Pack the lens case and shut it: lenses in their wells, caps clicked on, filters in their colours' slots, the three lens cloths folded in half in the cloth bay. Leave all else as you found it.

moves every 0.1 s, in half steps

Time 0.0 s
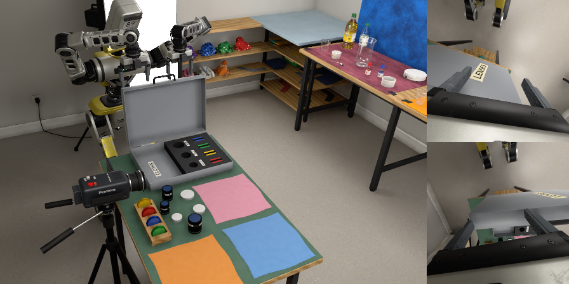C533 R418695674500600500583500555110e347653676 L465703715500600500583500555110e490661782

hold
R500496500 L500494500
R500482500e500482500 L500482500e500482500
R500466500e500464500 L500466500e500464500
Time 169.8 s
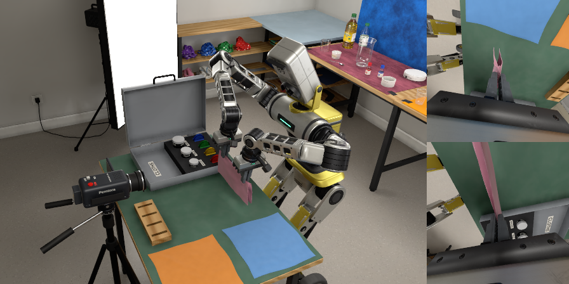C533 R517744604493599516410500456003e513664663 L535744563492598516410500456005e598679512

hold
hold
hold
hold
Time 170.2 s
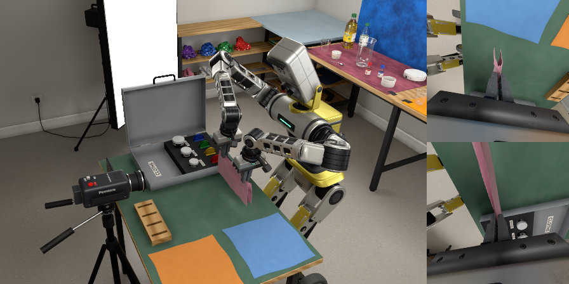C533 R517744604493599516410500456003e513664663 L536744563492598516410500456005e598679512

hold
hold
hold
hold
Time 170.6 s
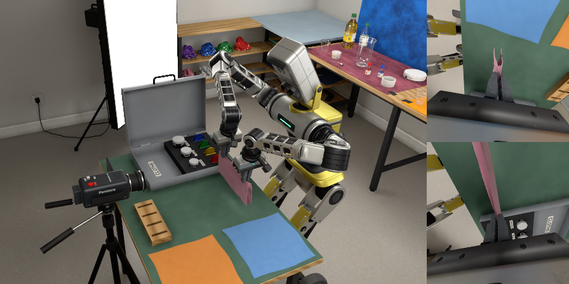C533 R517744604493599516410500456003e513664663 L536744563492598516410500456005e598679512

hold
hold
hold
hold
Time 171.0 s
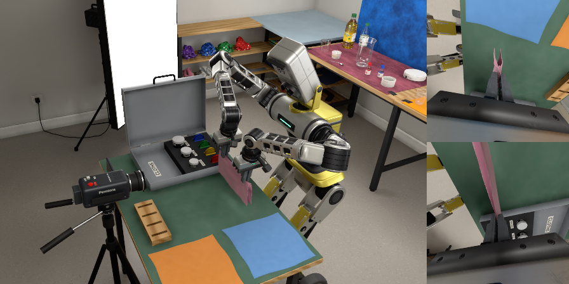C533 R517744604493599516410500456003e513664663 L536744563492598516410500456005e598679512

hold
B500500499
B500500489
B500500472
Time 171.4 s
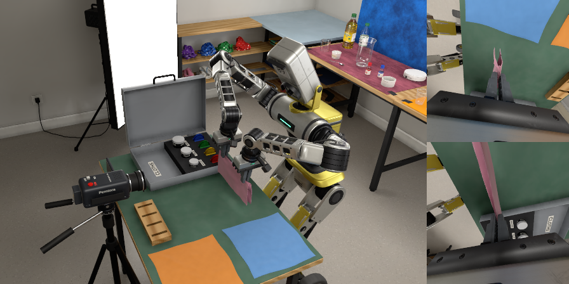C533 R517744605493599516410500457003e513664664 L535744564493598517410500457005e596679512

B500500455
B500500444
R499500502 L499500502 B500500438
B500500439
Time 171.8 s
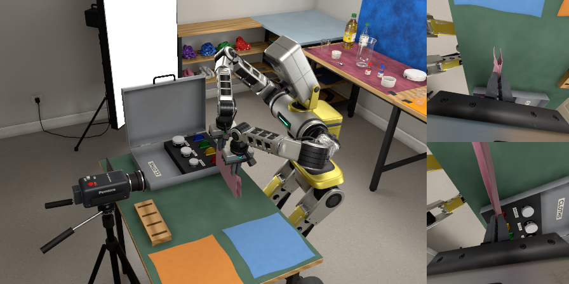C533 R514744620495599516404500472003e519664678 L525744576495598517404500471005e577679515

B500500446
B500500460
L501498498 B500500477
hold
